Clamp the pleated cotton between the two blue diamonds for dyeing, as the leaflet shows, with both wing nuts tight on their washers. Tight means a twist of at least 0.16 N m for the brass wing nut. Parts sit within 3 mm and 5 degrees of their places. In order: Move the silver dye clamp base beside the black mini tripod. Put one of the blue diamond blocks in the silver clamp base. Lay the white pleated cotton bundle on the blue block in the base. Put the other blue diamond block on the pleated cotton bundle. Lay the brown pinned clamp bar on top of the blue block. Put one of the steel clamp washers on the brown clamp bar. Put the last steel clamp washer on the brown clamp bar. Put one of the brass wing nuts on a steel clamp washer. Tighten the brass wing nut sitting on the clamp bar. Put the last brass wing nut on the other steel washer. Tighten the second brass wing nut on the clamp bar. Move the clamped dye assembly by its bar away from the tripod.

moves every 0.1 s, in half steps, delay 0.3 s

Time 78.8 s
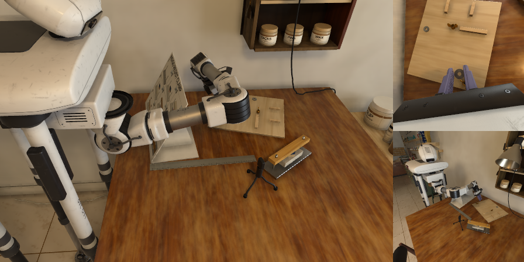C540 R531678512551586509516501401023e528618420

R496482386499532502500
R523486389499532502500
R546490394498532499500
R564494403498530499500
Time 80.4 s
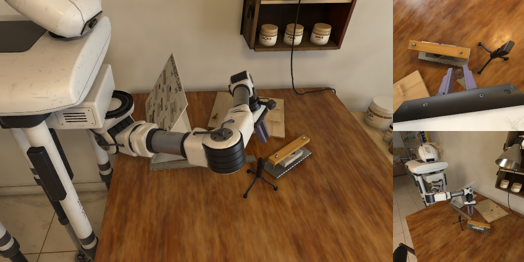C540 R567671441543586473448499415023e516615371

R506526494
R500518500
hold
hold
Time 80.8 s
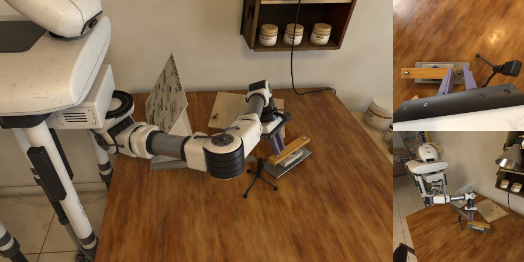C540 R576677431537586466433499426023e517619370

hold
hold
hold
hold
hold
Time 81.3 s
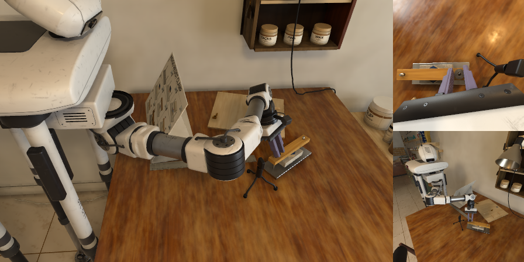C540 R576679431538586466433500426023e517619370

hold
R499504502
R498510503
R498514503
R499516502
R500516500
R500514500
hold
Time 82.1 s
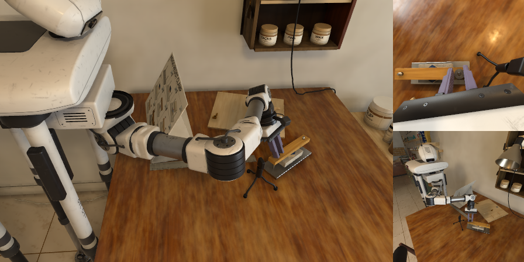C540 R576681432538586466433500426023e518620370

hold
hold
hold
R500500500501500498512
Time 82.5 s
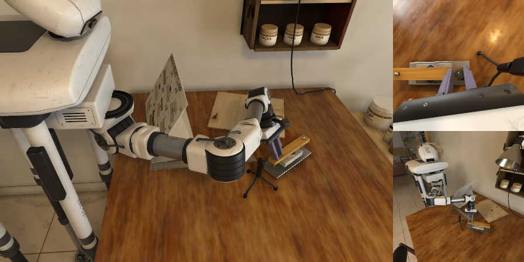C540 R576683432538586466433499426023e518621370

hold
R500500500500500500500
hold
hold
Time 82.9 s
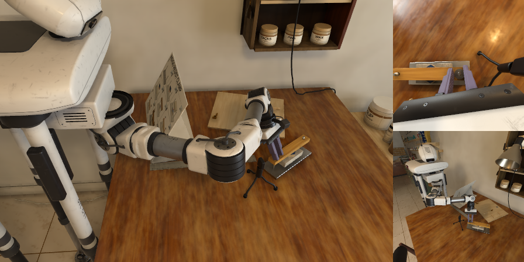C540 R576683432538586466433500426023e518621370

hold
R500498500
R500488500
R499474502500500500513
R494458517500496500500
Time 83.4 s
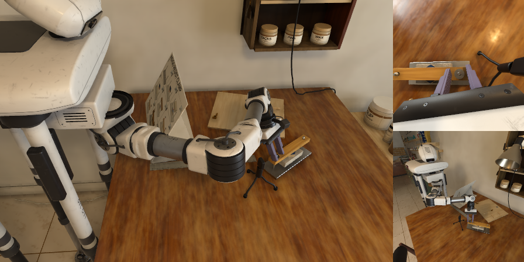C540 R576683432538586466433500426035e518621370

R488452537500490500500
R479468570498482499500
R472492596500476500500
R467506612500474500500
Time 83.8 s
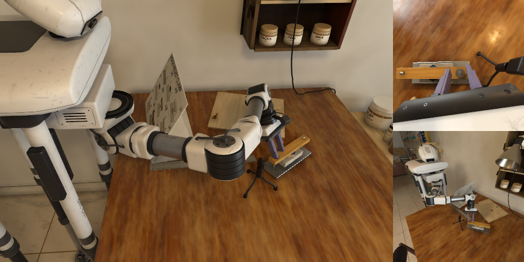C540 R576678433538586466434500425035e518619371

R466506613500472500500
R467508612500472500500
R470508611500472500500
R475512614500472500500
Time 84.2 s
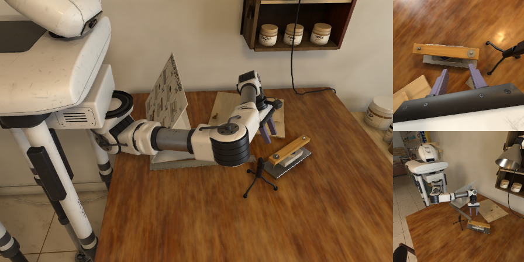C540 R571674451543586472446500416048e522617381

R481512616500470500500
R488514616500470500500
R494516617503472499500
R501518617503472499500
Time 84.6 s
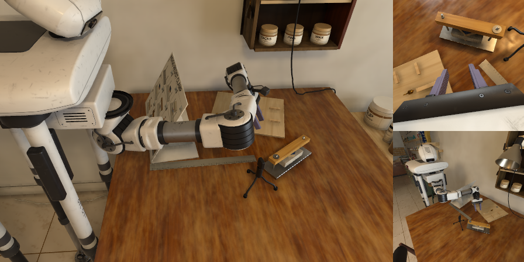C540 R565676474548586481464499407048e526618396

R509520617501470498500
R514522616500470500500
R520524614500470500500
R528524613501472498500
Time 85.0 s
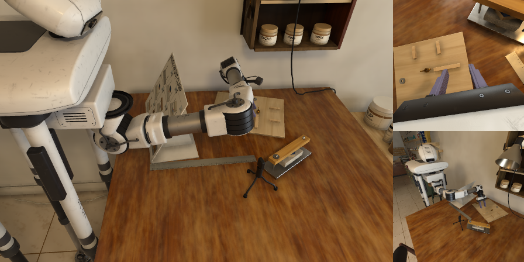C540 R564680501551586492486500401048e529622418

R531526612501472498500
R535528610503472499500
R537528609503472499500
R537526602501472498500
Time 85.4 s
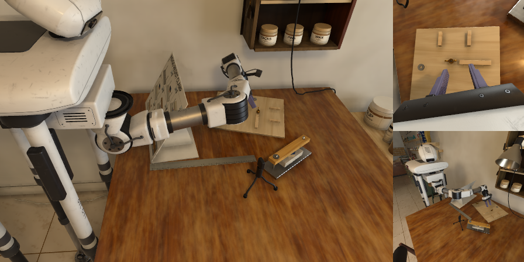C540 R568684521551586501504499400048e527626432

R531522589501476498500
R523516564501482498500
R516510541501490498500
R509504520501494498500
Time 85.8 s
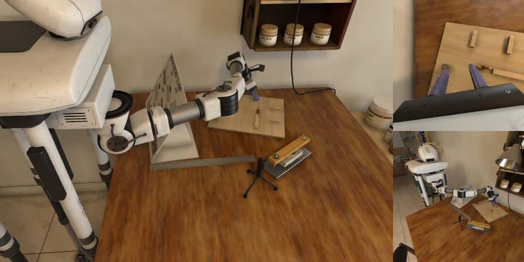C540 R575689543550586511523499403048e522633450

hold
R503500499
hold
hold
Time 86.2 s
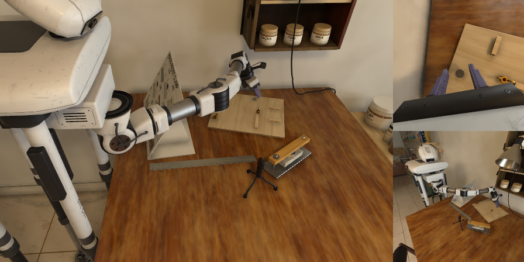C540 R578692553549586516532499405048e517636460

hold
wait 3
R500506500502500501487
R498514499
R498524499
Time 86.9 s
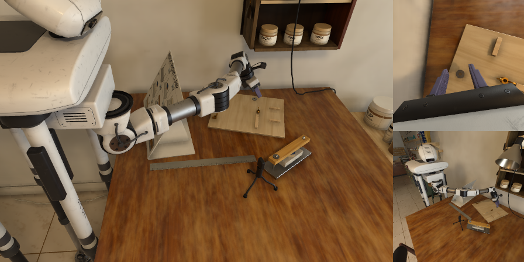C540 R578692553549585516532499405048e517636460

R497528501500502500500
R499526502
R500520500
hold
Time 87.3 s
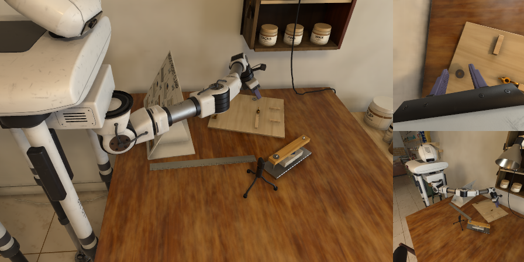C540 R578695553549586517532500405039e517638459

hold
R500500500
R500500500502500501485
hold
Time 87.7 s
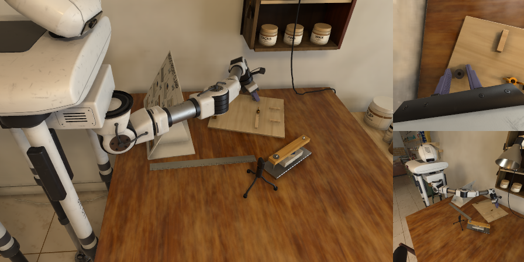C540 R578698553549586516531500405035e517639460

hold
hold
hold
hold
hold
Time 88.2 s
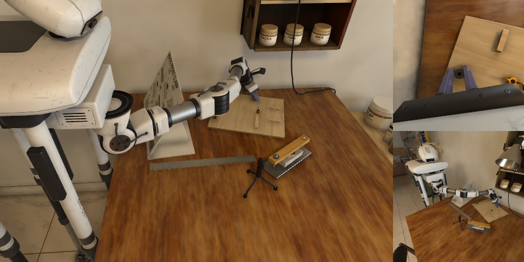C540 R578698553549586517531501405023e517639459

hold
R500486500
R498470496
R491452480
R482444458
R472446428
R461458404
